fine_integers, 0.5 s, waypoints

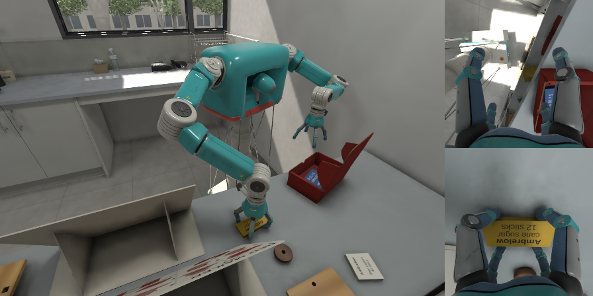R 442 -417 12, 0 0 -100, 83 56 0, 78, tips 0 -48 123, 45 0 123, 0 44 123, -43 0 123. L 359 98 115, 0 1 -100, 74 68 1, 126, tips 0 73 123, 73 0 123, 0 -73 123, -73 0 123. Base. Camera 687 -786 630, -61 56 -57, 68 74 0
44152,-41668,1234,14658,27759,-4,7834,0,-4752,12325,4486,0,12304,0,4422,12312,-4347,0,12307,35915,9797,11466,-12628,-28758,-124,12610,0,7290,12326,7295,0,12291,0,-7288,12285,-7297,0,12320,0,0,0

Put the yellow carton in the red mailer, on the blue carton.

44213,-41653,1104,14652,27742,-24,6223,0,-3977,12275,3152,0,12148,0,3123,12168,-3152,0,12172,35929,9792,11462,-12628,-28757,-124,12610,0,7221,12315,7286,0,12298,0,-7230,12293,-7288,0,12327,10,0,-1
